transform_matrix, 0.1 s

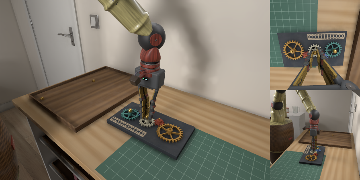R 649 -250 901, 0 0 -100, -33 94 0, 13. Camera 316 -639 1277, 51 72 -48, 82 -57 0
matrix: -0.943 -0.332 -0.003 0.649 -0.332 0.943 0.000 -0.250 0.003 0.001 -1.000 0.901; gripper: 0.013

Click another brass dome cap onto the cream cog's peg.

matrix: -0.943 -0.332 -0.004 0.649 -0.332 0.943 0.001 -0.250 0.004 0.002 -1.000 0.897; gripper: 0.000
